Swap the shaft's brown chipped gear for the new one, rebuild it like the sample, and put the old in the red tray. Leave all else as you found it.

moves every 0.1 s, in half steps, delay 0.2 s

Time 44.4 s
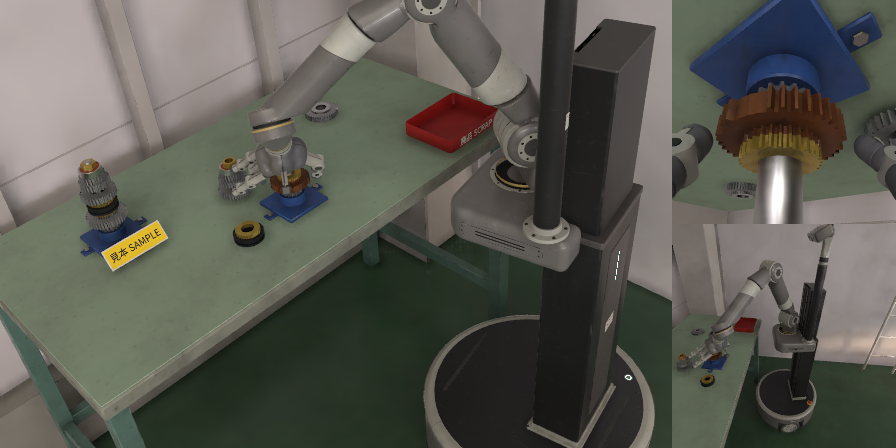C538 R446755624497584555400500496105t500435676i530625657m500564678r470622659e528639593

hold
Rt500504500m500496500r500502498
Rt500512500m500488500
Rm500488500
Rm500488500r500503497
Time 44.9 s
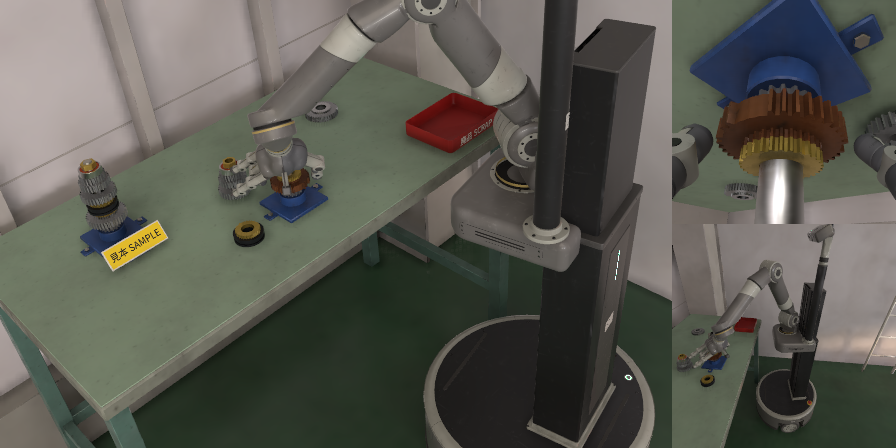C538 R446755624497584554400500496102t500437676i530625657m500561678r470622660e528639593

Rt500498501i500499501m500496500r500503497
Rt500511500i500495504m500476497r500501499
Rt500527497i500493506m500457490r500497502
Rt500535495i500492506m500448485r500494505
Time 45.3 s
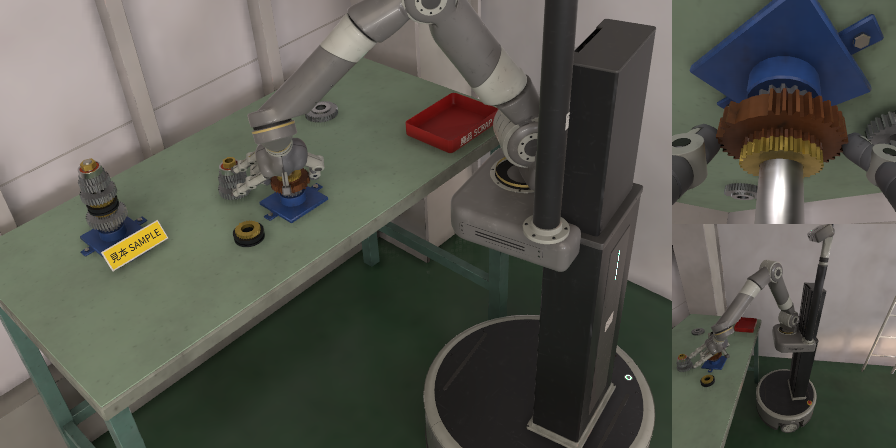C538 R446755624497584554400500496086t500442676i530622659m500551678r470620661e528639593

R502498500i500492506r500493505
R500486500t500539493i500492506m500445483r500495503
R500468500i500492505m500444482r500496503
R500438500i500492505r500493504
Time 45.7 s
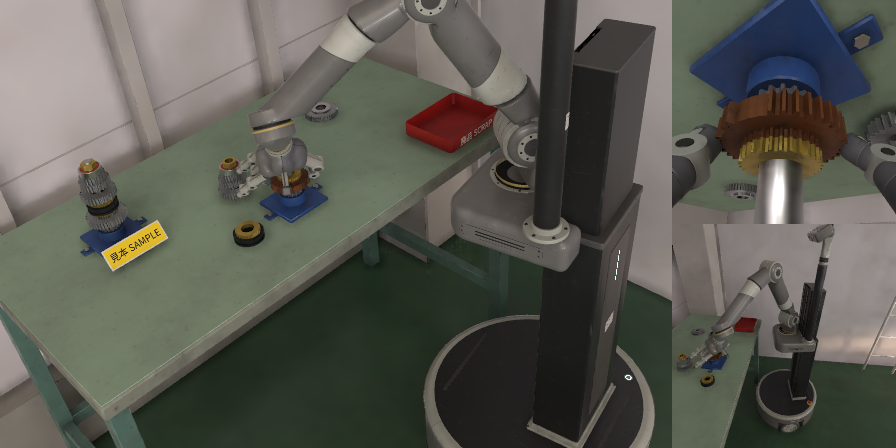C538 R446754624498584554400500495085t500443676i530613666m500551678r470611668e528639593

R500408498i500492505r500493504
R500392498i500492505r500496502
R500388498i500492505r500495503
R500388500i500492504r500495503
